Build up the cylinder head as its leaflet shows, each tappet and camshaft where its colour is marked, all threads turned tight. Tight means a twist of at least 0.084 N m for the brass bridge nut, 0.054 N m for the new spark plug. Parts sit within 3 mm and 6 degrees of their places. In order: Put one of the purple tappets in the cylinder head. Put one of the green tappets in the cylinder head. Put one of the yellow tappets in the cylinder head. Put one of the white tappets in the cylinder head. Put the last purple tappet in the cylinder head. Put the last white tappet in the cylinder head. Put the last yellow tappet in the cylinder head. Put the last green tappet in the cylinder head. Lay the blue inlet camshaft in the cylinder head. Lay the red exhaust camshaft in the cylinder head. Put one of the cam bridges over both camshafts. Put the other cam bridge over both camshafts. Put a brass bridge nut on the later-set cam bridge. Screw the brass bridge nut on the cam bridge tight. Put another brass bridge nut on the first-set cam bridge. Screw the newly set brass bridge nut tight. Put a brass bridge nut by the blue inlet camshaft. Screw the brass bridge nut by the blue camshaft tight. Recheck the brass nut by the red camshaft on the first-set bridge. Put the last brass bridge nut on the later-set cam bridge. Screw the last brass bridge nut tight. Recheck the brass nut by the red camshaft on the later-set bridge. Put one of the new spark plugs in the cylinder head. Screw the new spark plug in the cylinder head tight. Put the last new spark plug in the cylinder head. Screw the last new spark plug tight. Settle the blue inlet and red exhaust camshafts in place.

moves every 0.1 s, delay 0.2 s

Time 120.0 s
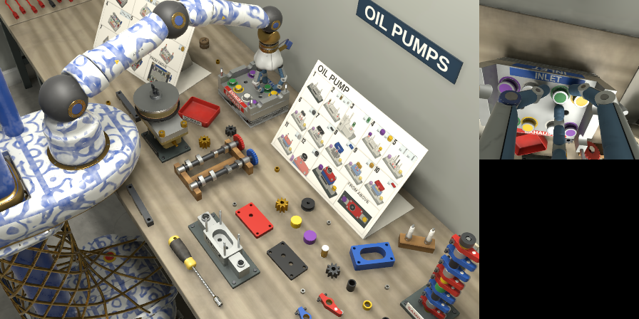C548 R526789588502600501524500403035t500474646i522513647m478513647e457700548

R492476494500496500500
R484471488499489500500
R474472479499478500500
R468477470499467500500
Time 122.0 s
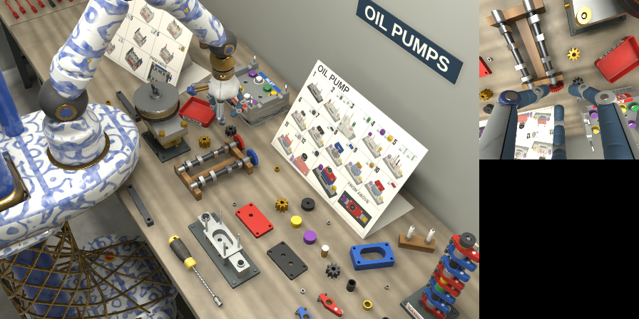C548 R492769530501600501510499599035t500474646i522513647m478513647e444646506

R502516458499465500500
R504519464500475500500
R504519475500485500500
R503517486499493500500
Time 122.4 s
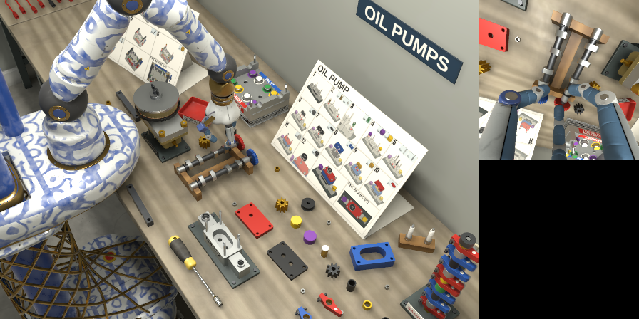C548 R493775512501600501454500589035t500474646i522513647m478513647e447646493

R501512495
R501507499
R500503500500500500500
hold
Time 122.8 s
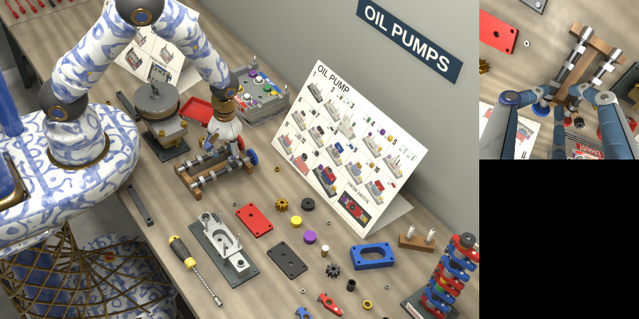C548 R494782506500600500445500583035t500474646i522513647m478513647e452650489

hold
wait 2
R500504500t500494500i505503500m495503500
R500508501t500490500i509505500m491505500
R501510501
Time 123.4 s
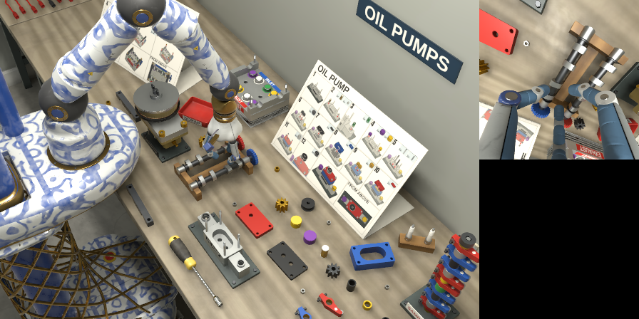C548 R494783506500600500445500583035t500474646i522513647m478513647e453651490

R501511501
R500512501500499500500t500498500
R500513501
R500514501
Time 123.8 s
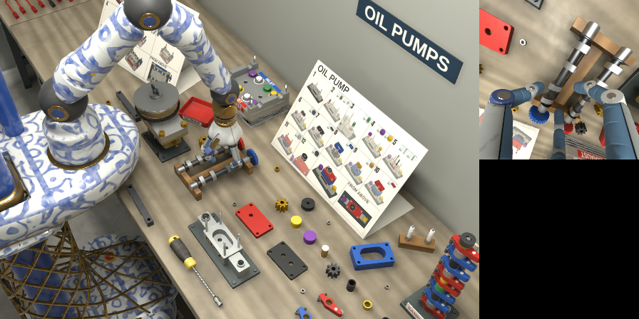C548 R494787507500600500444500583054t500465646i531518647m470517647e456653491

R500515501
R500514500
R500513500
R500509500
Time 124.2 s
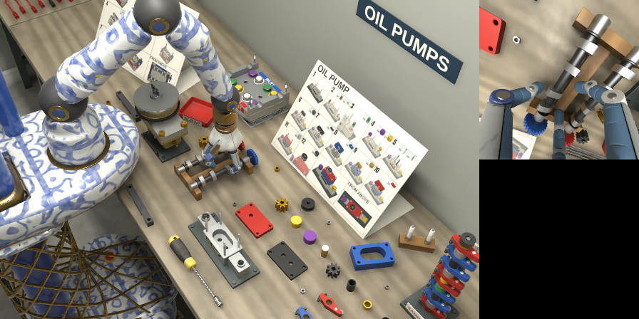C548 R494794507500600500444500583055t500464647i531518647m469518647e460658492

R500505500
hold
hold
R500500500
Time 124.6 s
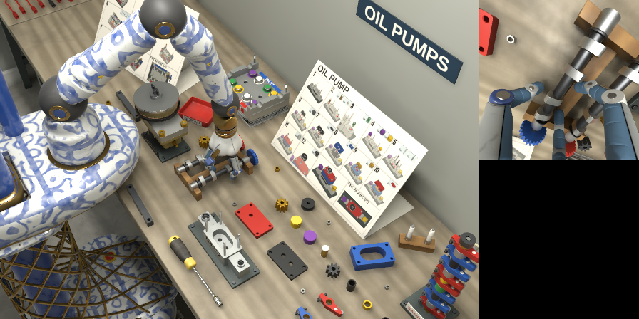C548 R494798507500600500444500583055t500464647i531518647m469518647e463660493

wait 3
Rt500505500i495497500m504498500
hold
Rt500505500m504498500
Rt500505500i495497500m504498500
Rt500505500i495497500m504498500
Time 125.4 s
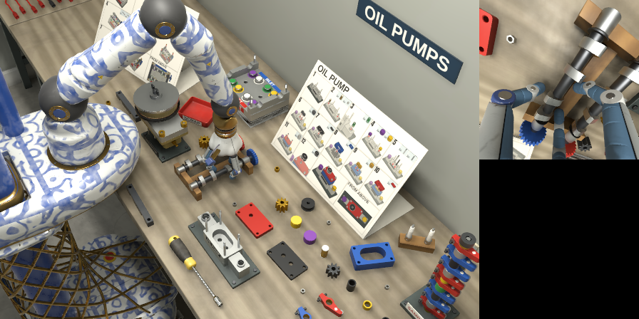C548 R494798507500600500444500583049t500468647i528516647m471517647e463661493

Rt500505500i495497500m504498500
Rt500505500i495497500m504497500
Rt500505500i495497500m504497500
Rt500499500i495497500m504497500
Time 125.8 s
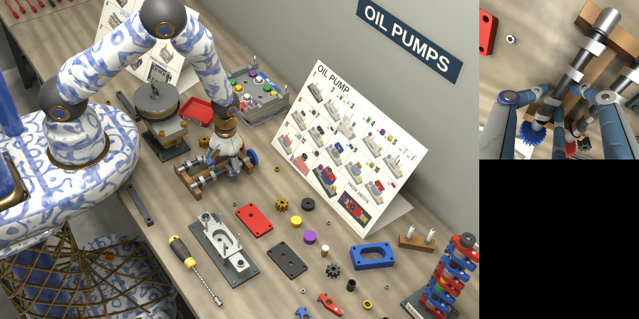C548 R494798507500600500444500583038t500473647i523513647m476514647e463661493

Rt500499500i495497500m504498500
Ri495497500m505498500
Ri495497500m505498500
Ri494497500m504498500
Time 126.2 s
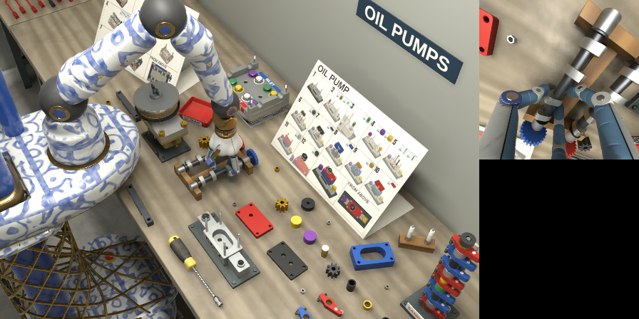C548 R494798507500600500444500583030t500474647i518510647m480511647e463661493

Ri494496499m504497500
Ri494496499m504497500
Ri494495499m505497500
Ri494495499m505497500
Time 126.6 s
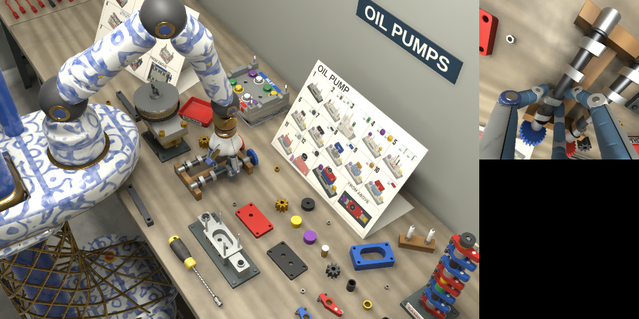C548 R494798507500600500444500583024t500474647i513509648m484509647e463661493

Rt500502499i497497498m502498499
Rt500512495i485490490m514492491
Rt500522490i474484479m525485481
Rt500528486i467480471m532481473
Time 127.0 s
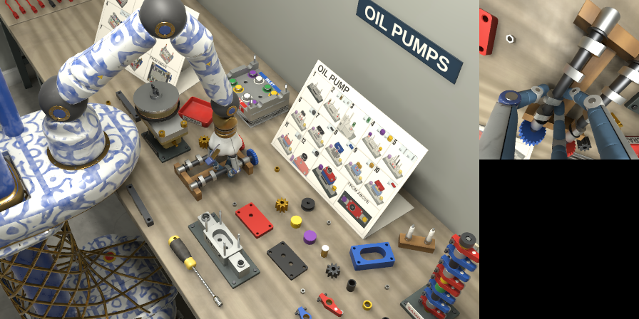C548 R494797507500600500444500583021t500473647i511508649m486508648e463660493

Ri468480472
Rm531482475
Rt500525487
hold
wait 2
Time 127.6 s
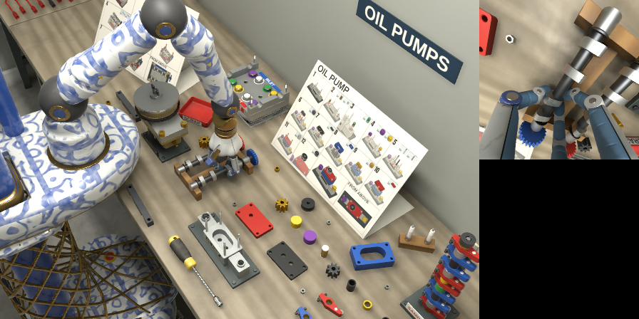C548 R494798507500600500444500583017t500476646i509507647m488507646e463661493

hold
R500492499
R500484500
R500474501500501500500
R501465504500502500500
R504459511500506500500
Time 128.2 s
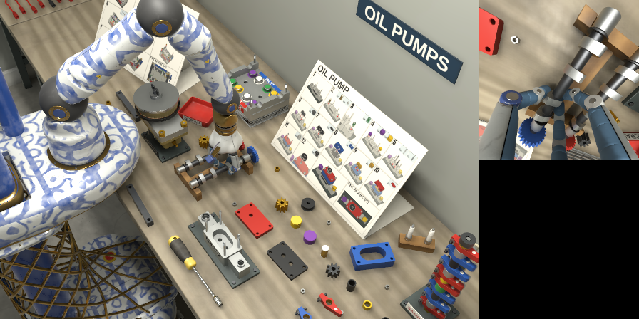C548 R494794507500600500444500583017t500476646i509507647m488507646e461659492

R507458520500510500500
R511463529500514500500
R514469535500519500500
R516476539501523500500
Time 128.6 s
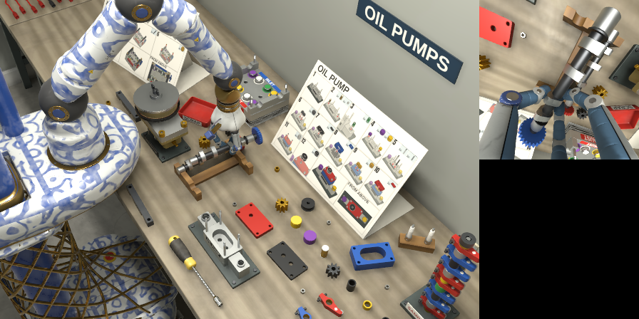C548 R497777513500600500454500589017t500476646i509507647m488507646e452650492

R516482542501525500500
R517486544500527500500
R517489544500528499500
R518492544501530499500
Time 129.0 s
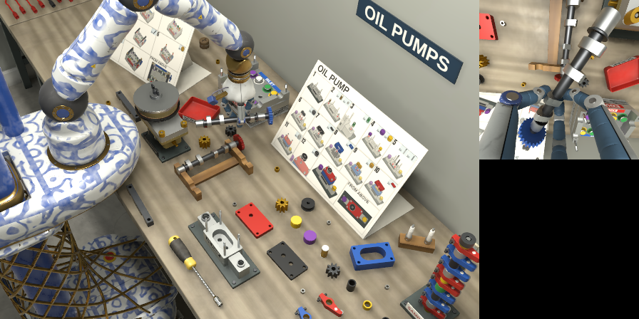C548 R504767531500600501489499599017t500476646i509507647m488507646e450649501

R518495544501531500500
R518497545501530500500
R518499546501529499500
R517501545501528499500
